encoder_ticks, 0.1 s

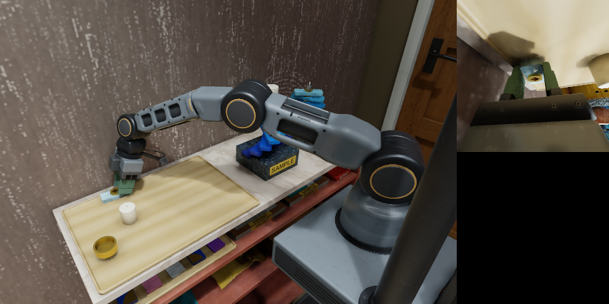R joints -28 68 47 20 55 -65, 617 361 32, 4 35 -94, -99 13 1, 35. Torso joints 451. Base. Camera -124 563 581, 66 -53 -53, -63 -78 -1
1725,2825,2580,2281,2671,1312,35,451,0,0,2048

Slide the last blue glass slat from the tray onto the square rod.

1725,2811,2588,2279,2677,1315,1,451,0,0,2048
